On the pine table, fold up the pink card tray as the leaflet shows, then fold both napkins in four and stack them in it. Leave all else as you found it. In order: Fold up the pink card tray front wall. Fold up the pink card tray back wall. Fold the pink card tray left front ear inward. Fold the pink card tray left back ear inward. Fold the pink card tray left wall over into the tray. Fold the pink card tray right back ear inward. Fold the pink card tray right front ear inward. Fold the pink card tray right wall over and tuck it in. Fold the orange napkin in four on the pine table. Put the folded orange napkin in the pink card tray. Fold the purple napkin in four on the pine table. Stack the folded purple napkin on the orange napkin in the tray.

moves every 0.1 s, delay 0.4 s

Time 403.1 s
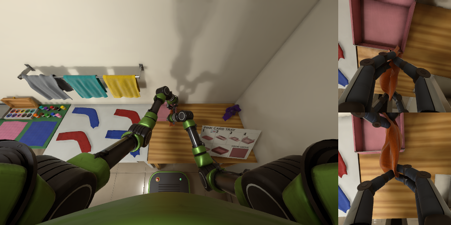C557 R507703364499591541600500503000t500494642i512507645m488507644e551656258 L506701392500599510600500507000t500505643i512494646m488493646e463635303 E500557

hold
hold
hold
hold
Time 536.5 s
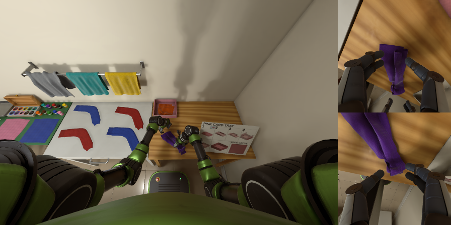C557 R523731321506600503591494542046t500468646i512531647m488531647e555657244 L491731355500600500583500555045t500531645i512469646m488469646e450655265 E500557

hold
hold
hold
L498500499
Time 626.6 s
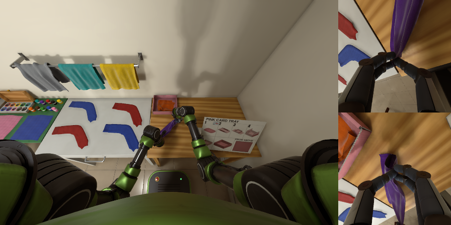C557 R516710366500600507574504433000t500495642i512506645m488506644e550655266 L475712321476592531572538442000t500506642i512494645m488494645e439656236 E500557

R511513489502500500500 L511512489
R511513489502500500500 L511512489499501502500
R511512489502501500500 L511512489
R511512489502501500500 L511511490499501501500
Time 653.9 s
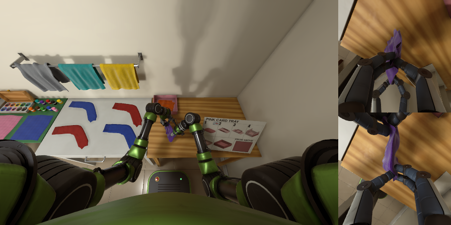C557 R511699335482596522579501562000t500494641i512507645m488506645e554657250 L496697353512598484579500561000t500506641i512493644m488493644e451654270 E500557

R499489512504510502500 L506488517503509501500
R499489513504509502500 L506489517503510501500
R499490514503509502500 L506489518503510501500
R499491515503509502500 L507490518502509501500
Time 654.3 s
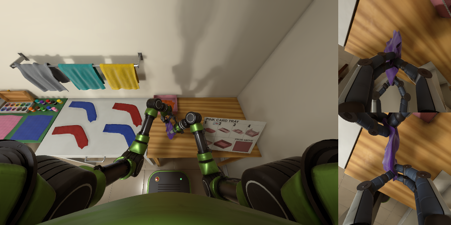C557 R510695339482594528584500554000t500494641i512507645m488506645e554657249 L498693358509599485584500554000t500506641i512493644m488493644e453652276 E500557

R499491515503509502500 L507491519502509501500
R499492515504509502500 L506491519502509501500
R498492514504509501500 L506492518502509501500
R498493514504509501500 L506493517502509501500
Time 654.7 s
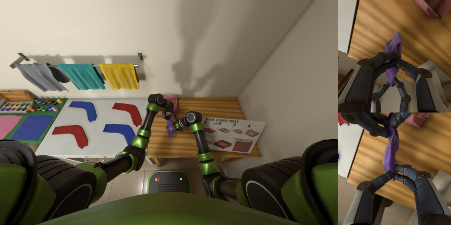C557 R510692343484593533589500545000t500494641i512507645m488506645e554657250 L500690364506599488590500544000t500506641i512493644m488493644e455649282 E500557

R498493514504509501500 L506493517502508501500
R499494514503508501500 L505494517503508500500
R499495514503508501500 L504494516503508500500
R498495514503508501500 L504495516503507500500
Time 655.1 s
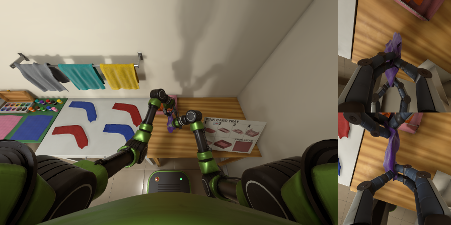C557 R510690348485592537593500537000t500494641i512507645m488506644e553657251 L501688369504599489593500537000t500506641i512493644m488493644e457647287 E500557

R498496514503508501500 L504495516503507501500
R498496514503507501500 L504495516503506501500
R498496513503507500500 L504496515503506501500
R498496513503506500500 L504496514503506500500
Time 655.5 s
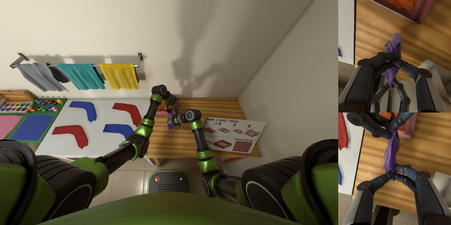C557 R510688353488590542596500527000t500494641i512507645m488506644e553657253 L503686375503600491596500527000t500506641i512493644m488493644e459642294 E500557

R498496512503506500500 L503497514503506500500
R498497512502506501500 L503497513502506500500
R498497512502506501500 L503497513502505500500
R498498512502505501500 L503497512502505500500
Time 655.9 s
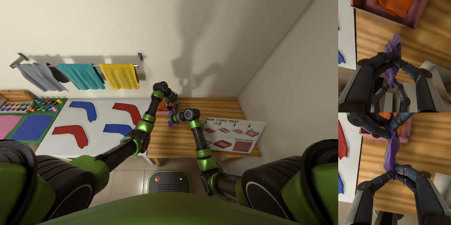C557 R509687358491589545598500519000t500494641i512507645m488506644e552657254 L505685381501600494598500520000t500506641i512493644m488493644e461639299 E500557

R499498511502505500500 L502498511502505500500
R499498510502505500500 L502498511502504501500
R499498508502504500500 L502498509502504501500
L501498506
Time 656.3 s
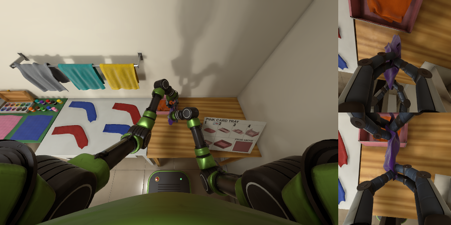C557 R509686362494588548599500513000t500494641i512507645m488506644e552657257 L506684385501600496599500514000t500506641i512493644m488493644e462636303 E500557

R499499502
L500499500
hold
hold
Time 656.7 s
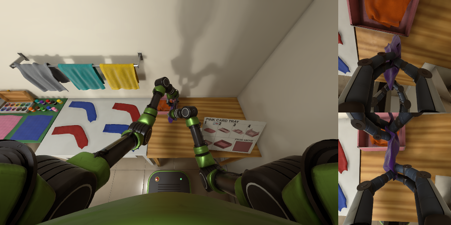C557 R508686366496587549600500508000t500494641i512507645m488506644e551656258 L506684388500600498600500510000t500506641i512493644m488493644e463633305 E500557

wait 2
B502500500
B510500500
B519500500
B524500500
B518500500
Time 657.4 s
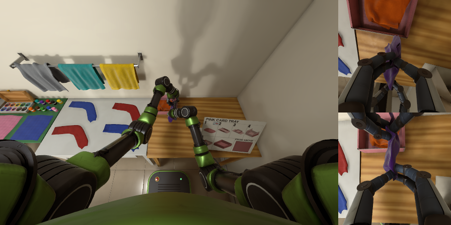C557 R508686366496586550600500507000t500494641i512507645m488506644e551656258 L507684389500600498600501508000t500506641i512493644m488493644e463633306 E500557

hold
hold
hold
hold
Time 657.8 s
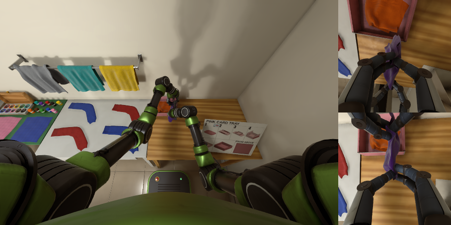C557 R508686367496586550600500507000t500494641i512507645m488506644e551656260 L507684390500600498600500508000t500506641i512493644m488493644e463632308 E500557

hold
hold
hold
hold
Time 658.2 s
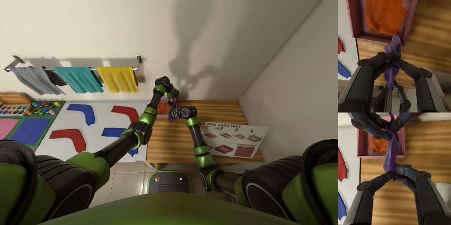C557 R508685366496586550600500507000t500494641i512507645m488506644e551656258 L507683389500600499600500508000t500506641i512493644m488493644e463633306 E500557

hold
hold
hold
hold
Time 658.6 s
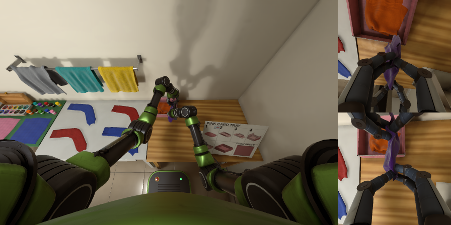C557 R508686366496587550600500507000t500494641i512507645m488506644e551656258 L507684389500600498600501508000t500506641i512493644m488493644e463632306 E500557

hold
hold
L500499499
Re500503502 L500498498e500502501
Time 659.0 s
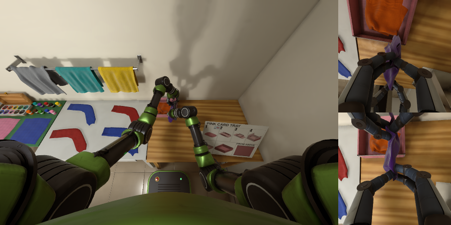C557 R508686367496586550600500507000t500494641i512507645m488506644e551656259 L507684389500600498600501508000t500506641i512493644m488493644e463633307 E500557

Le500505502
Re499509504 Le500507502
R500498499e499511505 Le501510503
Re498514506 Le501512503
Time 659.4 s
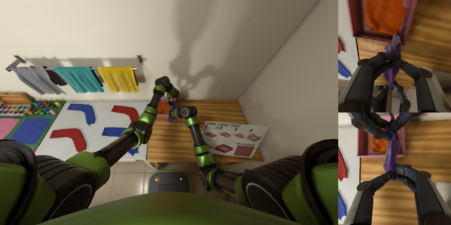C557 R508686366496587550600500507000t500494641i512507645m488506644e551656258 L507684389500600498600500508000t500506641i512493644m488493644e463633306 E500557

Re498517506 Le501515504
Re498519507 L499498499e501517504
Re498521508 Le501518505
Re497523510 Le501520505
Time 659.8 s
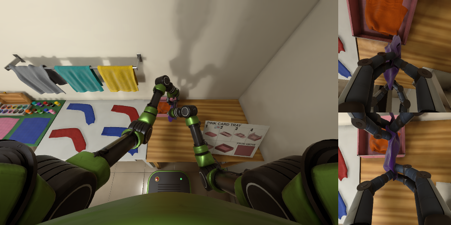C557 R508683366496587550600500507000t500494641i512507645m488506644e551657259 L507681389500600498600500508000t500506641i512493644m488493644e463633306 E500557

Re497525511 Le502521506
Re497526512 Le502522507
Re496526513 Le502522507
Re496526514 Le502521507
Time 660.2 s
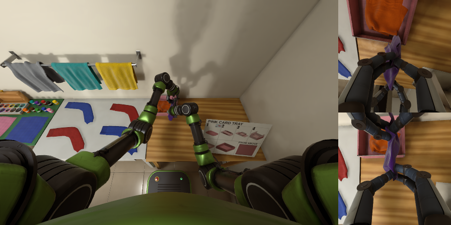C557 R508676366496586550600500507000t500494641i512507645m488506644e550657261 L507674389500600498600500508000t500506641i512493644m488493644e463633307 E500557

Re496525514 Le502521508
Re496525515 Le502520508
Re496525516 Le503519508
Re495524516 L500499499e503519509
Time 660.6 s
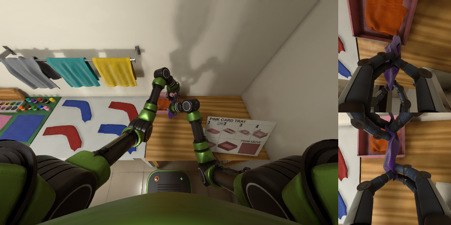C557 R508668366496586550600500507000t500494641i512507645m488506644e549655263 L507666389500600499600500508000t500506641i512493644m488493644e464631308 E500557

Re495524517 Le503519509
Re495524517 Le503519509
Re495523518 Le503518509
Re495522518 Le503517509
